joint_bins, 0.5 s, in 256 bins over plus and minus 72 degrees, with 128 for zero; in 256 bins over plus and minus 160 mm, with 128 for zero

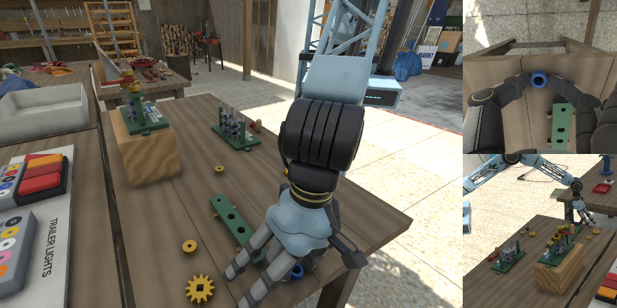R joints -3 55 -9 71 9 54 38, 889 -28 24, 0 0 -100, 70 -71 0, 27, tips 0 -28 176, 30 125 157, 0 22 178, -30 122 159. Torso joints 450. Base. Camera 1179 -36 436, -79 -31 -52, -36 93 -2

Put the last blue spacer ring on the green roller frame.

128 128 128 128 128 128 128 13 128 137 124 128 121 133 128 113 121 128 122 133 128 128 128 128
